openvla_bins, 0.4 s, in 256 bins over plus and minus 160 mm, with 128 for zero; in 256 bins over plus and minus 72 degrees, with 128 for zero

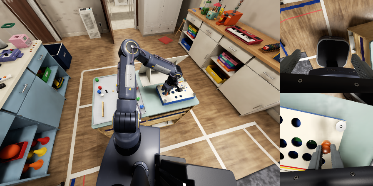R 224 -5 774, 0 55 83, -86 42 -28, 17. L -467 332 234, 0 55 83, 12 -83 55, 110. Base. Head -83 57. Camera 755, 0 -55 -83

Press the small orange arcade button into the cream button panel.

187 133 124 128 128 128 0 128 128 128 128 128 128 255 128 128 128 128 128
